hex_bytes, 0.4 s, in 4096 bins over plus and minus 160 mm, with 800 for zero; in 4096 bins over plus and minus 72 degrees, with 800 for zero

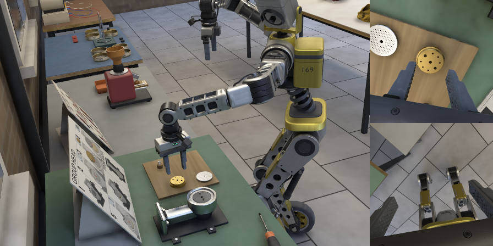R 59 578 1765, 0 100 0, 28 0 96, 110. L -106 789 1203, 0 100 1, -92 0 -40, 47. Base. Camera 1709, -4 46 89, 100 10 0

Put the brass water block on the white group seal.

8008008008008008000007D87F4948800800800662800800800
